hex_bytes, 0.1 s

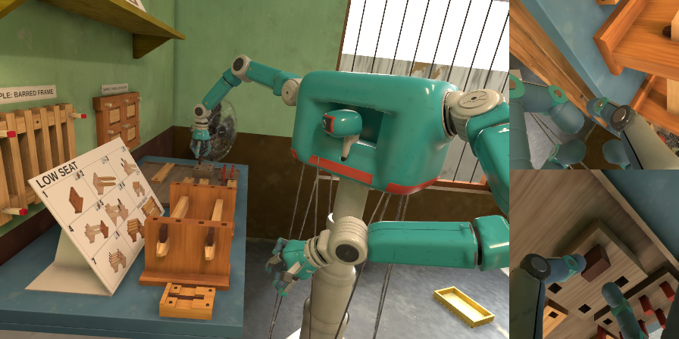R -232 401 1413, 0 100 1, 100 0 1, 25, tips 0 -19 123, 96 0 108, 0 19 123, -96 0 109. L 78 425 576, -61 68 40, -79 -52 -32, 6, tips 0 0 123, 19 0 91, 0 -19 91, -19 0 91. Base. Camera 505, 3 31 95, 99 -10 0

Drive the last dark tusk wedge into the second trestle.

7FD7FE848800800800E1B800800800800800800800800800800800800800800800800800800F47800800800800800800800800800800800800800800800
